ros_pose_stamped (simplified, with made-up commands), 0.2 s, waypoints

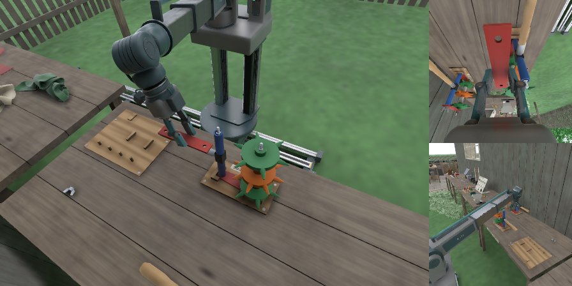R 827 343 1015, -1 34 -94, -100 -3 0, 31. Base. Camera 1124 645 1465, -53 -38 -76, -51 86 -7
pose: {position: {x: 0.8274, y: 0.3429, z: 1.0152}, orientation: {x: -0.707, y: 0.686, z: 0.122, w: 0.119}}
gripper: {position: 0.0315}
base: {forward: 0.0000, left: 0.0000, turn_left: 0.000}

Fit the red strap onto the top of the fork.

pose: {position: {x: 0.8012, y: 0.4045, z: 1.0492}, orientation: {x: -0.700, y: 0.692, z: 0.125, w: 0.122}}
gripper: {position: 0.0001}
